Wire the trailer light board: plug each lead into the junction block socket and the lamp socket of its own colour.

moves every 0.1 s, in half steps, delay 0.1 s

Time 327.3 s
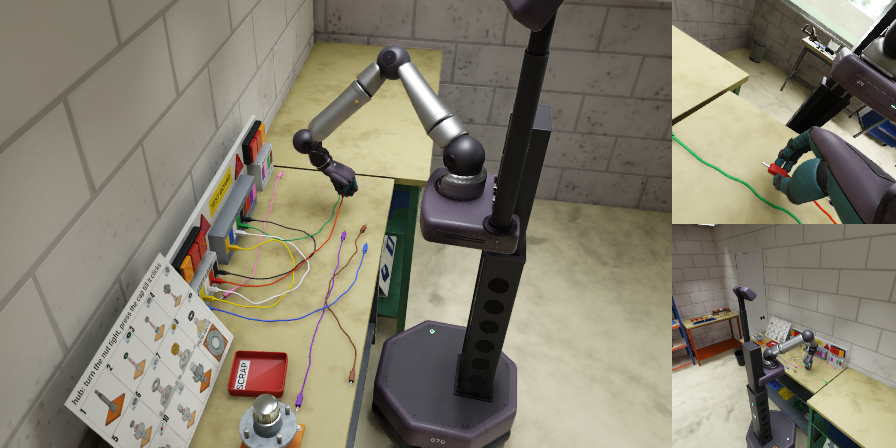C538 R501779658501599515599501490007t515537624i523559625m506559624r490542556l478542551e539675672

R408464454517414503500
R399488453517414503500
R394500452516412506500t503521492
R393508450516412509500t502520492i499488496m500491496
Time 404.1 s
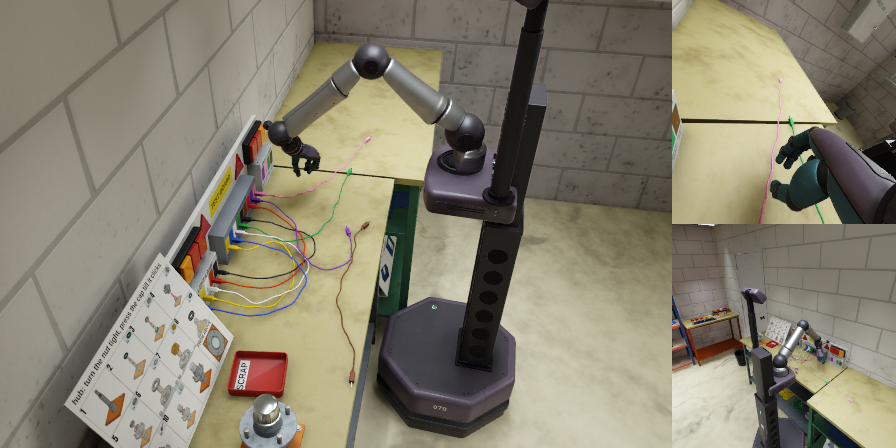C538 R472773679492599510579500562023t515528624i524565625m506566625r490540566l479539559e521664649

R630500597498598497500e550496650
R627506597496598498500e563506658
R624516592497594499500e574516660
R608534579497578499500e567526639
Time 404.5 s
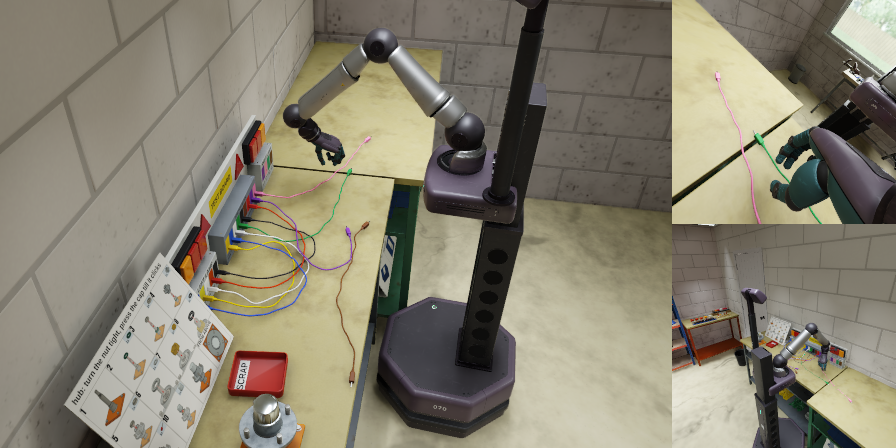C538 R495774696499599511600500504023t515528624i524565625m506566625r490540566l479539559e532663680

R588548561497556499500e548530601
R560548541497532499500e526526559
R539538524500516500500
R521520512
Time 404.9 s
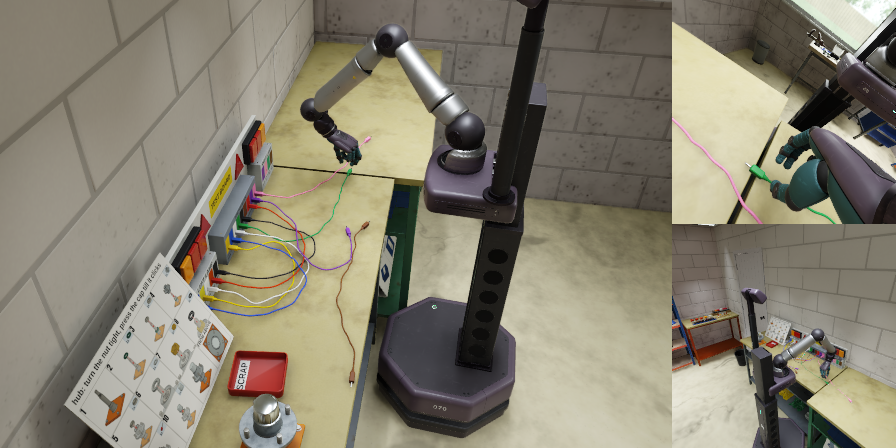C538 R506781704502599510598500480023t515528624i524565625m506566625r490540566l479539559e538667692

R511508505
hold
hold
hold
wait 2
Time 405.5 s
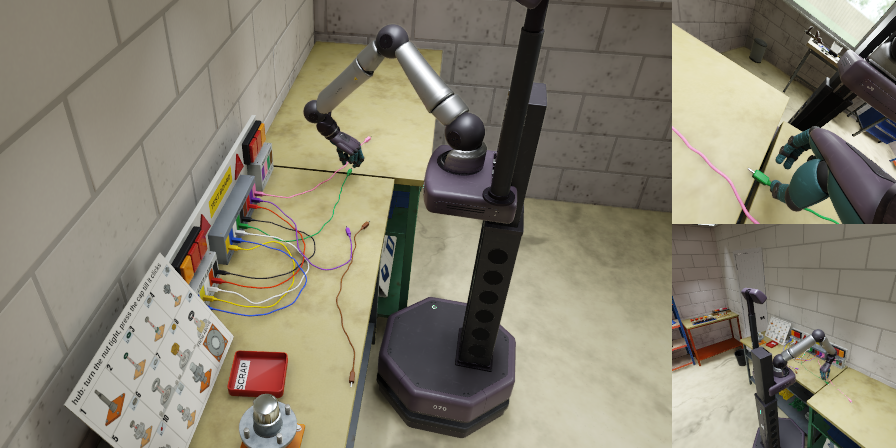C538 R508783705502599510598500478023t515528624i524565625m506566625r490540566l479539559e539668694

hold
R501498497
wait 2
R501506502500502500500
R502516506500506500500
R504530512500508500500e498530526
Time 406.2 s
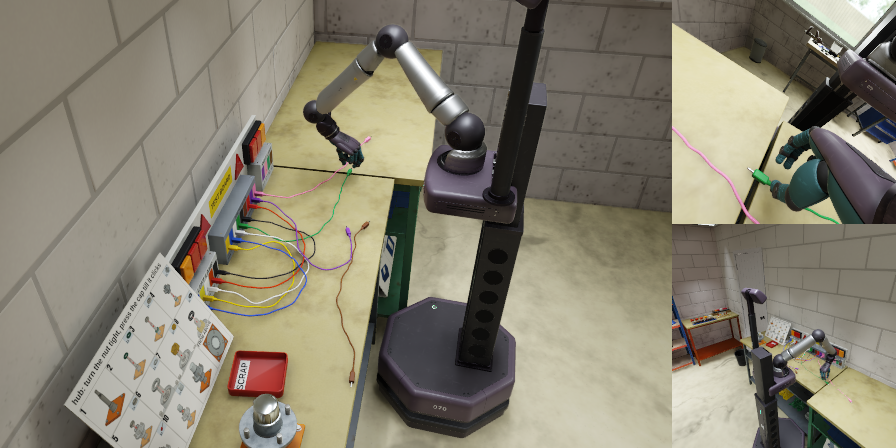C538 R508783705502599510598500478023t515528624i524565625m506566625r490540566l479539559e539668694

R503542515500512500500e500544539
R502544513e499544537
R501542509
R501530504
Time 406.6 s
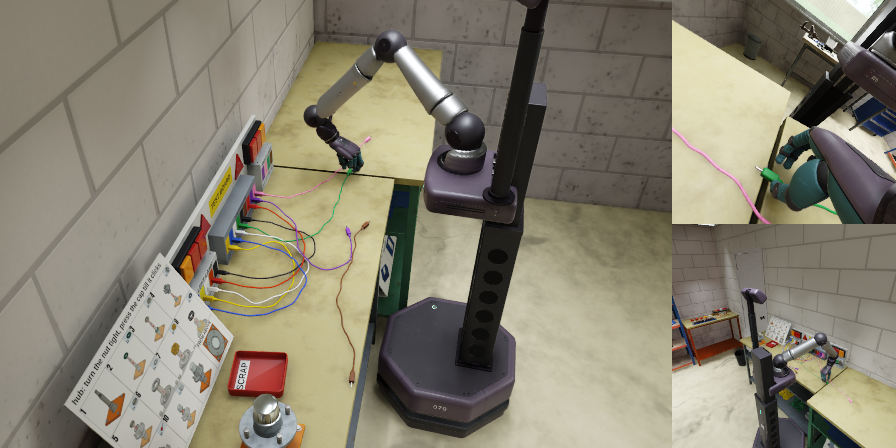C538 R508789708503599510596500472023t515528624i524565625m506566625r490540566l479539559e538674698

R503520501
R503512501
Rt500505500i500496500m500496500
R502504499
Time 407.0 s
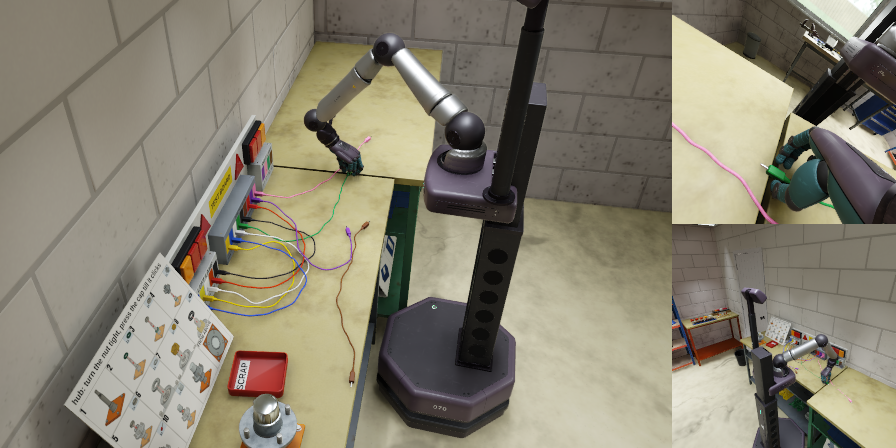C538 R508793708503599510596500472021t515529624i524565625m506565625r490540566l479539559e537677700

R502504499t500505500i500495500m500496500
Rt499504500i500495500m500496500
Rt499504500i500495500m500496501
Rt500501500m500496501
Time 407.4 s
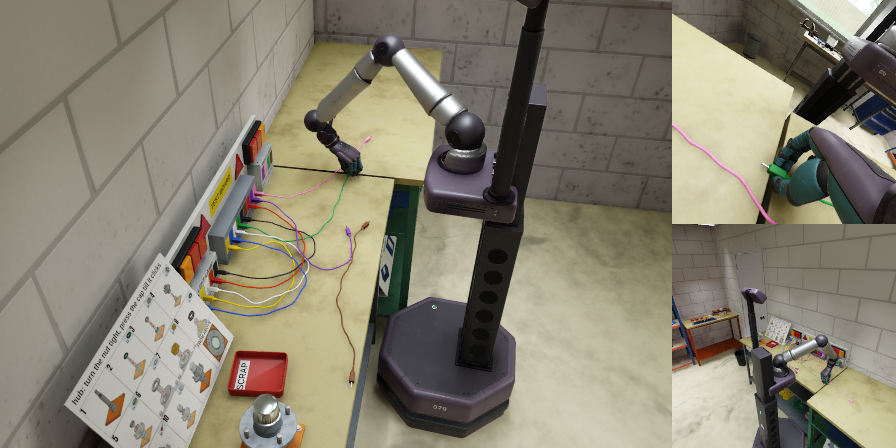C538 R509793708503599510596500472011t515534625i524559626m506560625r490540566l479539559e537677700

Rt501508497i499497499m500498499r500500499
Rt503523491i498491496m499492496r500500497l500500498
Rt504531486i497486494m499488493
Rt503526488i497486494m499489494r500500497l501500497
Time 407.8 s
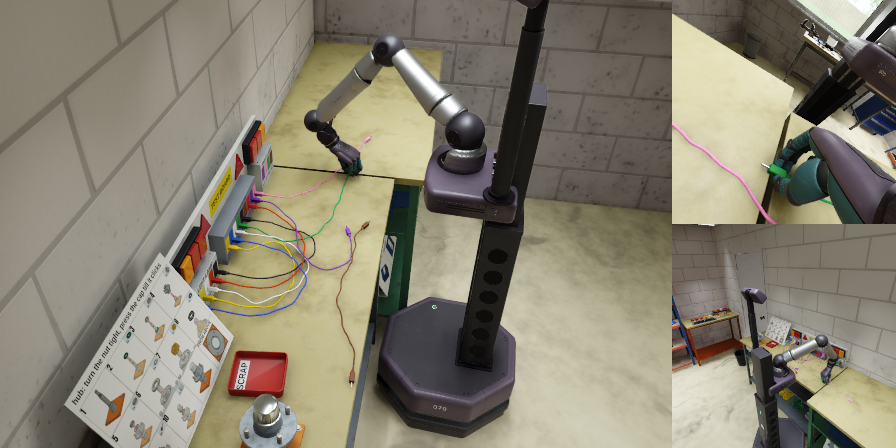C538 R508794708503599510596500472008t515536624i524558625m506559624r490540564l479540558e537677700

Rt503526489m499488495r500500497
Rr500500497l501501498
Rr500500497l500500498
hold
